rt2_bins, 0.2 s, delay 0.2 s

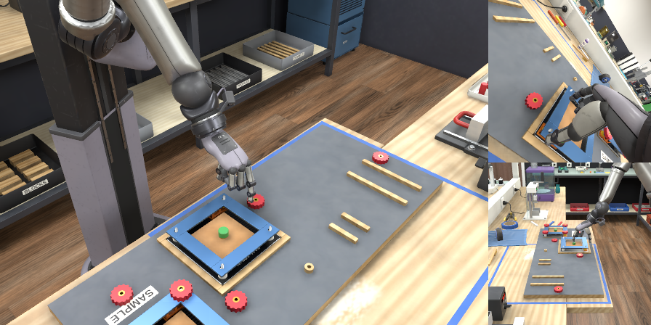R 443 -304 86, 0 0 -100, 89 -45 0, 50, tips 13 -4 104, 13 82 105, 5 37 62, -8 34 55. Camera 690 -921 660, -28 74 -61, 94 35 0

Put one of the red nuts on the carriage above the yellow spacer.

0 132 133 116 129 127 112 124 128 130 128 128 126 128 128 128 128 128 128 128
